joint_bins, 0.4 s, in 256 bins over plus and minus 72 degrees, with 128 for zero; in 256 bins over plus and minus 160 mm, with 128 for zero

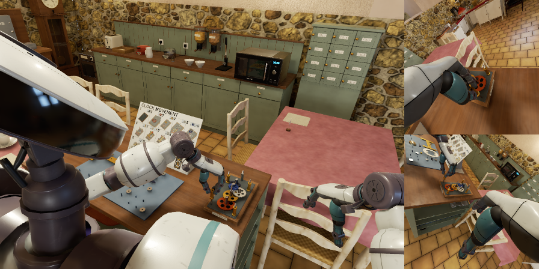R joints 10 55 26 124 75 -89 -10, 495 -456 251, 0 0 -100, 87 50 -1, 119, tips 21 -14 152, 30 130 154, 6 130 155. L joints 57 23 -48 103 55 -75 -6, 652 -70 119, -1 -3 -100, -48 88 -3, 7, tips 22 -44 153, 33 -72 155, 9 -71 155. Torso joints 542. Base. Camera -108 -245 837, 83 25 -50, 30 -95 3

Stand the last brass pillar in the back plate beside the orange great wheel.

128 128 128 128 128 128 128 255 128 128 128 128 128 128 128 128 128 126 128 127 127 126 131 126 0 128 128 128 128 128 128 128 128 128 128 128 128 128
